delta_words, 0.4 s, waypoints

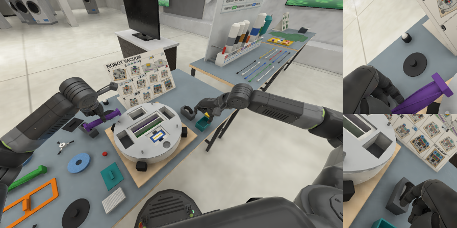R 165 455 387, 0 100 0, -67 -1 75, 46, tips 15 5 124, 14 88 125, 6 43 74, -10 40 66, -21 39 60. L -322 420 346, 4 100 -8, 67 -9 -74, 9, tips 15 -31 124, 15 -65 125, 7 -45 63, -11 -43 56, -22 -41 51. Base. Head -11 46. Camera 1377, 1 75 66, 100 -1 0

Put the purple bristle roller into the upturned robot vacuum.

R right 30 down 15 away 14 tipaway 0 close 1t500500500i500500500m500500499r500500500l500500500 L right 140 down 2 away 12 tipnear 1 tipright 1 close 9t502477491i504523492m500500500r500500500l500500500 B500500500
